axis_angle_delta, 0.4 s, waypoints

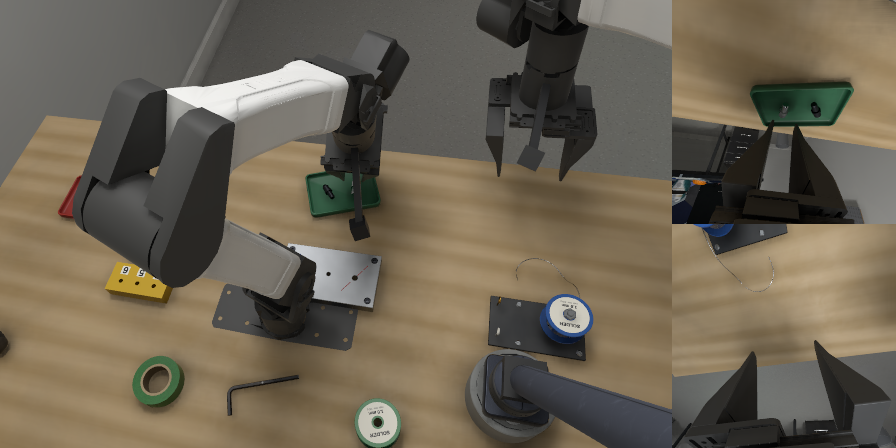R 277 -2 106, -7 -7 -100, 1 100 -7, 75. L 281 242 40, 44 11 -89, -10 99 7, 26. Camera -165 126 662, 49 17 -85, 20 -98 -8

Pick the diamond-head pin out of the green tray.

left position: -1.1 -0.3 -1.5; rotation: -0.98 -0.20 0.03 3.9
